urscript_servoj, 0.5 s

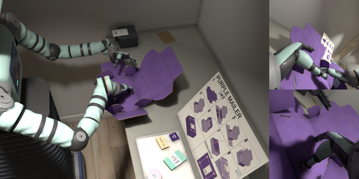R joints 54 25 -57 90 51 -75 62, 517 5 863, 3 1 -100, 88 48 3, 81, tips 14 -9 102, 18 89 104, 3 89 105. L joints 29 19 -1 70 126 -66 20, 558 132 958, -11 -99 0, -99 11 -3, 81, tips 13 11 103, 18 -86 105, 4 -90 105. Torso joints 284. Base. Camera 392 -895 1956, 13 65 -75, 98 -21 0
servoj([0.9378, 0.4370, -0.9975, 1.5646, 0.8824, -1.3034, 1.0843]) # right
rq_move(0) # right
set_thumb([0.014, -0.009, 0.102]) # right
set_index([0.018, 0.089, 0.104]) # right
set_middle([0.003, 0.089, 0.105]) # right
servoj([0.4975, 0.3292, -0.0172, 1.2281, 2.1999, -1.1487, 0.3504]) # left
rq_move(0) # left
set_thumb([0.013, 0.011, 0.103]) # left
set_index([0.018, -0.086, 0.105]) # left
set_middle([0.004, -0.090, 0.105]) # left
set_torso([0.284])
set_base([0.000, 0.000, 0.0000])

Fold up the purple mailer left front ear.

servoj([0.9366, 0.4283, -1.0037, 1.5367, 0.8876, -1.2862, 1.0689]) # right
rq_move(1) # right
set_thumb([0.014, -0.006, 0.103]) # right
set_index([0.018, 0.090, 0.104]) # right
set_middle([0.004, 0.092, 0.106]) # right
servoj([0.4805, 0.3386, -0.0428, 1.2461, 2.1507, -1.0946, 0.4132]) # left
rq_move(1) # left
set_index([0.018, -0.089, 0.104]) # left
set_middle([0.004, -0.089, 0.105]) # left
